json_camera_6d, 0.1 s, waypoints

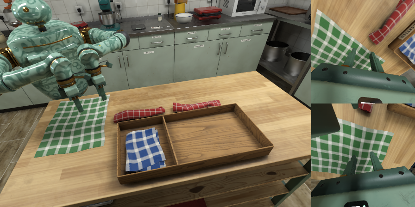R -354 17 759, 12 81 58, 58 42 -70, 40. L -267 -39 819, 10 81 58, 57 43 -70, 41. Base. Camera 606, -6 -77 -63
{"right": {"position": [-0.354, 0.017, 0.759], "rotation": [0.809, -0.416, 0.416, 0.577, 0.421, -0.700], "gripper": 0.040}, "left": {"position": [-0.267, -0.039, 0.819], "rotation": [0.815, -0.401, 0.419, 0.571, 0.429, -0.700], "gripper": 0.041}, "base": [0.000, 0.000, 0.000]}

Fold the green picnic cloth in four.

{"right": {"position": [-0.359, 0.023, 0.752], "rotation": [0.860, -0.374, 0.346, 0.496, 0.459, -0.737], "gripper": 0.043}, "left": {"position": [-0.272, -0.048, 0.831], "rotation": [0.843, -0.375, 0.385, 0.528, 0.450, -0.720], "gripper": 0.041}, "base": [0.001, 0.001, -0.001]}
